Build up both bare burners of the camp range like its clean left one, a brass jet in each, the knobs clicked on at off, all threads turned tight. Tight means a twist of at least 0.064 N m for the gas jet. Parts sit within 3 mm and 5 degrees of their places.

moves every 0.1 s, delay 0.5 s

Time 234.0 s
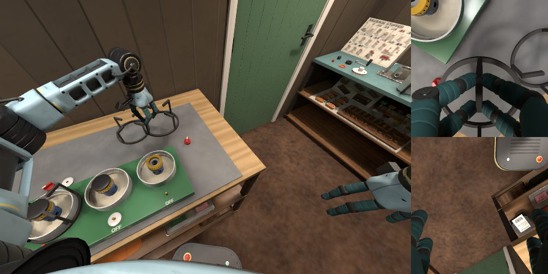C551 R594597273500600499401500512112t519434631i519566631m481566631r481434631e626551204 L441602356500600501417500555001t518508630i519491630m481491630r481508631e396554290

L459490448500537499500
L460493448500537498500t500475485m500538470
L460500449499536498500
L461508451499535498500
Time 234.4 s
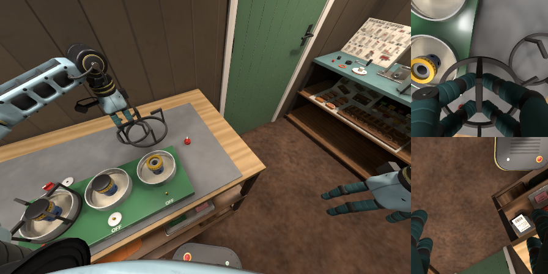C551 R594597273500600499401500512112t519434631i519566631m481566631r481434631e626551204 L427595340501600501447500585001t518508630i519491630m481491630r481508631e383552273

L466520456499531499500e496495443
L472530463500526499500
L482534475500517499500
L490532486499509499500
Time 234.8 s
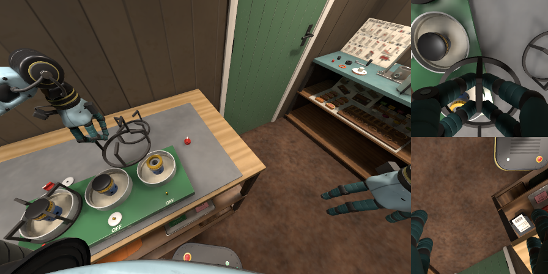C551 R594597274500600499401500512112t519434631i519566631m481566631r481434631e626551205 L413592322503600501489499599001t518508630i519491630m481491630r481508631e376549252

L497520494
hold
L501500499
hold
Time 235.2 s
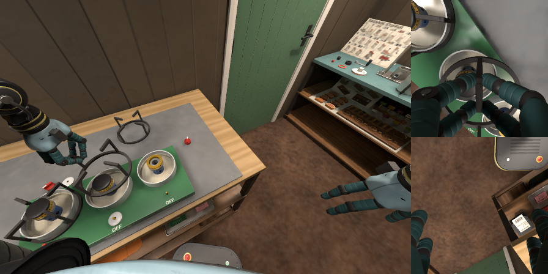C551 R594597274500600499401500512112t519434631i519566631m481566631r481434631e626551205 L401601308503600500526500597001t518508630i519491630m481491630r481508631e375547235

hold
hold
hold
L501498499500500498500
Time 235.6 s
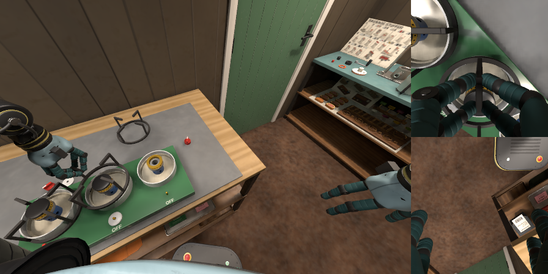C551 R594597274500600499401500512112t519434631i519566631m481566631r481434631e626551205 L399608306503600498530500595001t518508630i519491630m481491630r481508631e375547233

hold
hold
L501497498
hold
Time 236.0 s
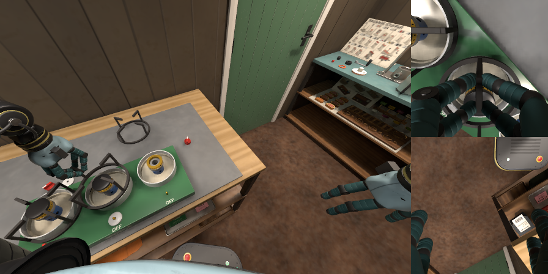C551 R594597274500600499401500512112t519434631i519566631m481566631r481434631e626551205 L399608306503600499530500595001t518508630i519491630m481491630r481508631e375547234

Li500538469m500538469
L501499499
L502503500499501500500
L502508500498501501500
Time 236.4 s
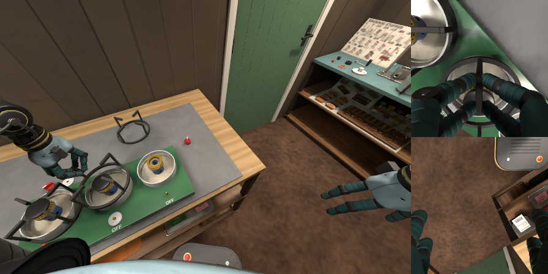C551 R594597274500600499401500512112t519434631i519566631m481566631r481434631e626551205 L399608306504600499530500595001t518508630i519491630m481491630r481508631e375547233

L502512500
L501514499
L501514499
L500513498
L500512498
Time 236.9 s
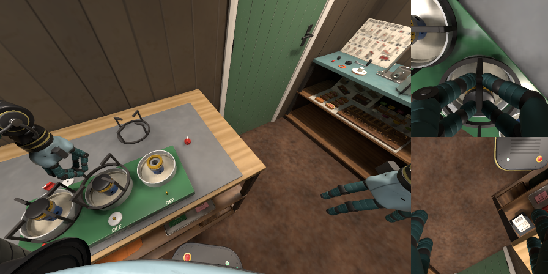C551 R594597274500600499401500512112t519434631i519566631m481566631r481434631e626551205 L400610306503600498531501595001t518508630i519491630m481491630r481508631e375547234

L500511499
L501509499
L501508499
L501505499
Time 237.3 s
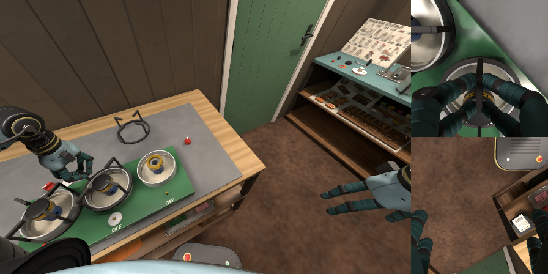C551 R594597274500600499401500512112t519434631i519566631m481566631r481434631e626551205 L400615306503600497531502595001t518508630i519491630m481491630r481508631e375547236

hold
hold
hold
L500500499500500500500t500481490i500531479m500531478r500468478
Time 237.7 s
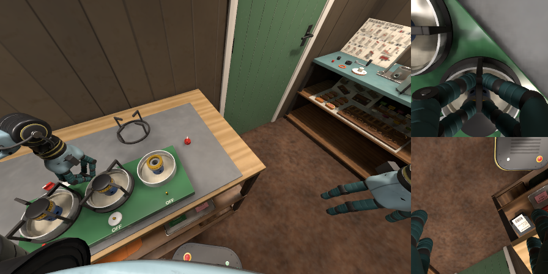C551 R594597274500600499401500512112t519434631i519566631m481566631r481434631e626551205 L400620306503600497531502595001t518508630i519491630m481491630r481508631e375547237

Lt500493497i500512494m500512494r500488494
Lt500501500i500499500m500499500r500501500
Lt500503500i500497500m500497500r500503500
Lt500505500i500495500m500495500r500505500
Lt500508500i500493500m500493500r500508500
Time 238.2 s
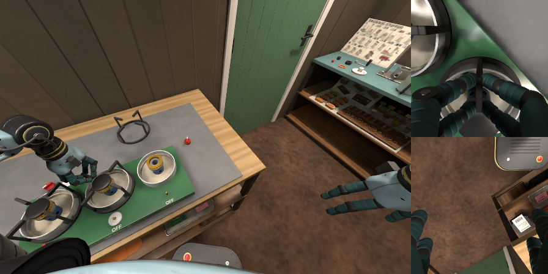C551 R594597274500600499401500512112t519434631i519566631m481566631r481434631e626551205 L400620306503600497531502595001t518508630i519491630m481491630r481508631e375547237

Lt500507501
Lt500504501
L500498499r500502500
L498488499
L494478499500499501500t500506500i500494500m500494500r500506500
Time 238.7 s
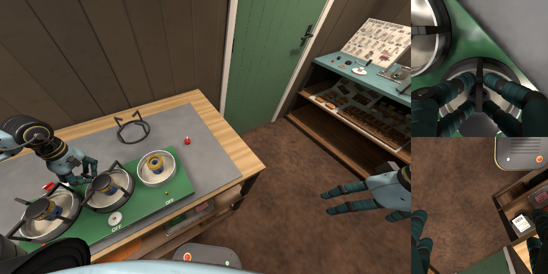C551 R594597274500600499401500512112t519434631i519566631m481566631r481434631e626551205 L400621306503600497531502595012t518514630i519486631m481486631r481514631e375547237

L479471500501496503500t500518500i500482500m500482500r500518500
L463470500501492505500t500524500i500476500m500476500r500524500e501500486
L448478500502489507500
L439488499502487508500
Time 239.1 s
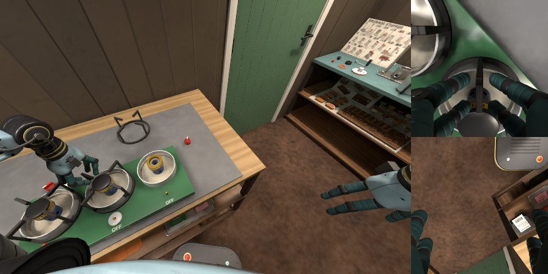C551 R594597274500600499401500512112t519434631i519566631m481566631r481434631e626551205 L400620306503600497531502595020t518518631i519482631m481482631r481518631e375547237

L435499498501486509500i500495500
L434505496501486510500
L434509494501486510500e500501499
L435511491501486511500
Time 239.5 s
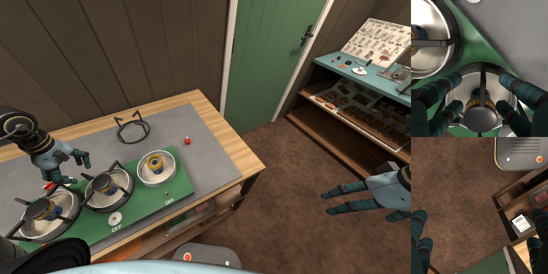C551 R594597274500600499401500512112t519434631i519566631m481566631r481434631e626551205 L391610306499600498525502597056t518537631i519465631m481465631r481535632e375546232

L436514488501485511500
L437516484500485511500
L438517481500486510500
L439518479499486510500
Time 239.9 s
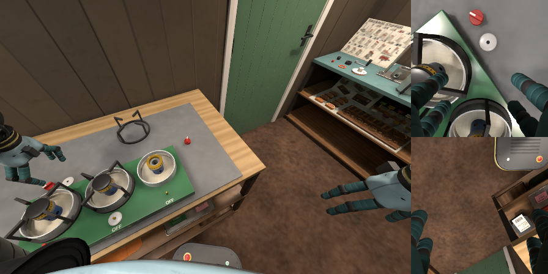C551 R594597274500600499401500512112t519434631i519566631m481566631r481434631e626551205 L368610306489599499508502600069t518543631i519457631m481457631r481543631e376545231

L440518476499486511500
L441519473498486511500e498507510
L443520471498487510500
L444521470498487510500
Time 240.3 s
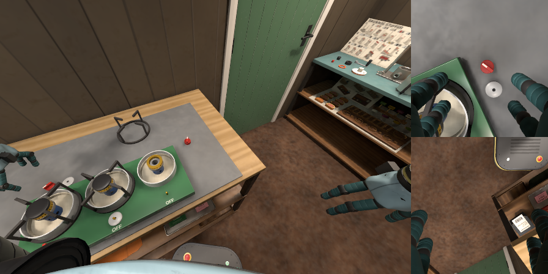C551 R594597274500600499401500512112t519434631i519566631m481566631r481434631e626551205 L345615302479598496490501599070t518543631i519457631m481457631r481543631e375546232

L447523469497487510500
L451525470497488509500
L461526476498491507500
L473524483499494506500
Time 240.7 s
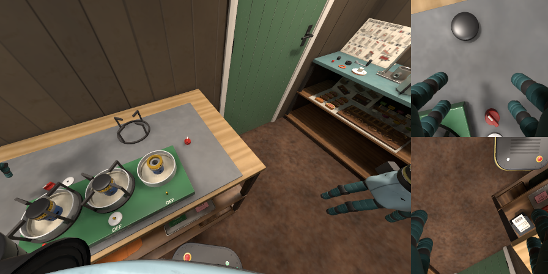C551 R594597274500600499401500512112t519434631i519566631m481566631r481434631e626551205 L323622293469595490473501596070t518543631i519457631m481457631r481543631e375547235

L485515491499497504500
L494507496
hold
hold
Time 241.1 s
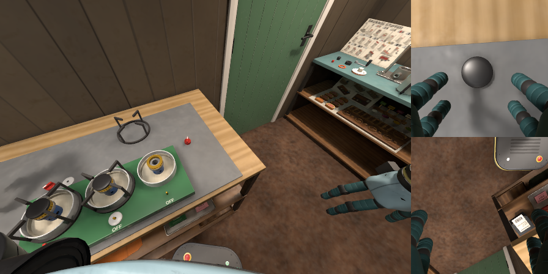C551 R594597274500600500401500512112t519434631i519566631m481566631r481434631e626551205 L305630283463591482458501591070t518543631i519457631m481457631r481543631e375551244

hold
L501508499500500501500
L501517498
L501522498
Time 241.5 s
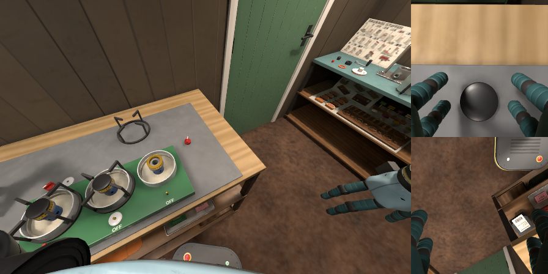C551 R594597274500600499401500512112t519434631i519566631m481566631r481434631e626551205 L299636280460589479454500589070t518543631i519457631m481457631r481543631e375553248

L500520499
L500513499
hold
hold
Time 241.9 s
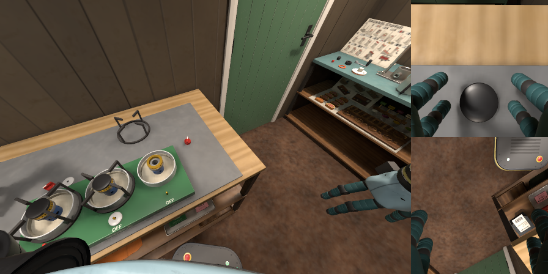C551 R594597274500600499401500512112t519434631i519566631m481566631r481434631e626551205 L299637280459589479455500589070t518543631i519457631m481457631r481543631e375554250

Lt500494500i500506500m500506500r500494500
Lt500488500i500512500m500512500r500488500
Lt500488500i500512500m500512500
L501500500t500494500i500510500m500511500r500488500
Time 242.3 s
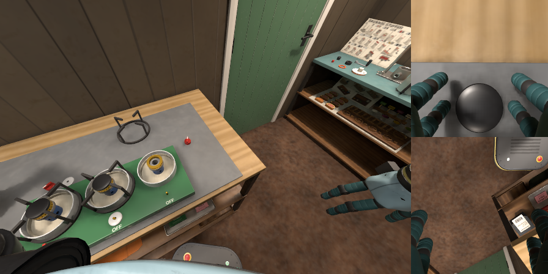C551 R594597274500600499401500512112t519434631i519566631m481566631r481434631e626551205 L299644279459589479454500589070t518543631i519457631m481457631r481543631e376557253

Lt500495500i500505500m500499500r500500499
Lt500498500m500503500r500497500
Lt500495499i500506499m500509499r500491499
Lt500492498i500512497m500516498r500484498
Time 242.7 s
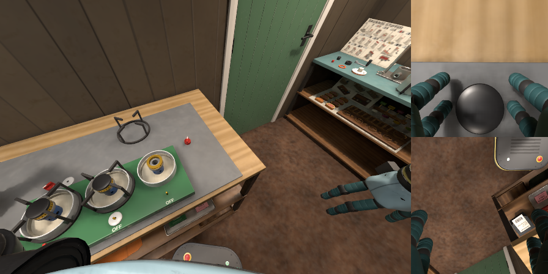C551 R594597274500600499401500512112t519434631i519566631m481566631r481434631e626551205 L299644280459589479454500589051t518533631i519466631m481464631r481537631e376557254

Lt500491498i500514496m500519497r500481497
hold
Lt500505502i500493502m500507500r500492500
Lt500507502i500489503m500508500r500490500
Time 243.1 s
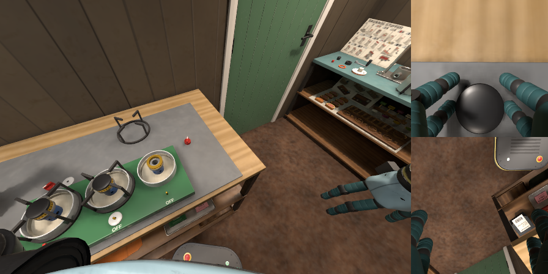C551 R594597274500600499401500512112t519434631i519566631m481566631r481434631e626551205 L299644280459589479455500589041t518529631i519471631m481465631r481537631e376557254

Lm500509500r500489500
Lm500511499r500487499
L501500500m500512499r500486499
L505493502500501500500m500514498r500485498
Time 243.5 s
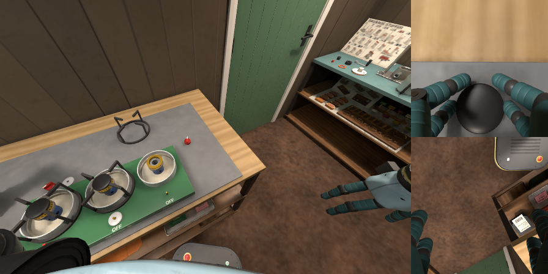C551 R594597274500600499401500512112t519434631i519566631m481566631r481434631e626551205 L299644280459589479455500589028t518524630i519480629m481465631r481536631e376557254

L512486507500502500500m500515498r500484497
L525479515500505500500m500517497r500483497
L537476524501508500500m500518497r500481497
L546476530501510501500m500519497r500480496
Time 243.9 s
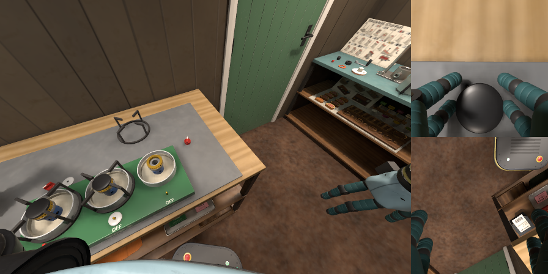C551 R594597274500600499401500512112t519434631i519566631m481566631r481434631e626551205 L299644280459589479455500589039t518528631i519472631m481465632r481535632e376557254

L549477533500511500500m500521496r500479496
L552479534500511500500m500522496r500478495e499496486
L553481534500511499500m500523495r500477495
L554482533500511499500m500524494r500476494
